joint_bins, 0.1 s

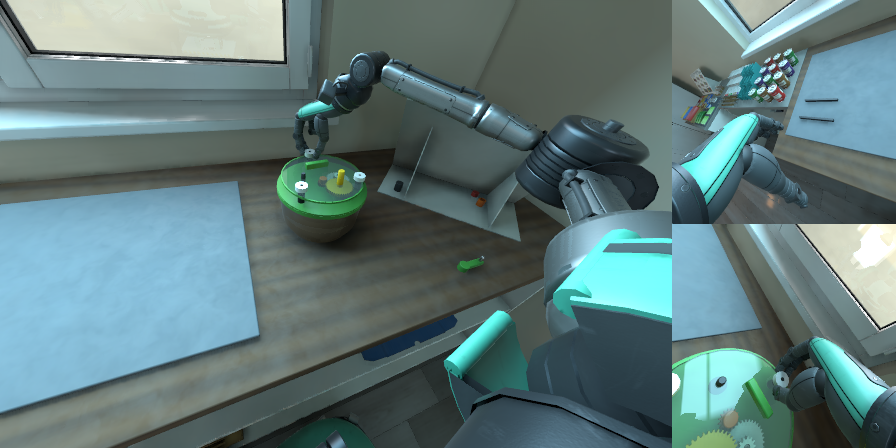R joints 104 67 -86 89 92 -57 -1, 619 -326 158, 2 2 -100, 92 38 2, 18, tips 14 30 124, 24 62 125, 7 63 125, -10 40 59, -21 40 54. L joints 13 54 38 135 50 -115 38, 388 428 213, 0 0 -100, -86 -51 0, 96, tips 15 12 123, 21 -106 124, 4 -106 125, -13 -107 122, -28 -104 102. Torso joints 180. Base. Head -35 35. Camera 161 -50 447, 54 -47 -70, -56 -82 12

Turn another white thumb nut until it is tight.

130 124 125 136 98 113 182 7 128 128 128 128 128 128 128 128 128 128 128 128 128 128 128 128 128 128 128 128 128 128 255 128 128 128 128 128 128 128 128 128 128 128 128 128 128 128 128 128 128 128 128 128
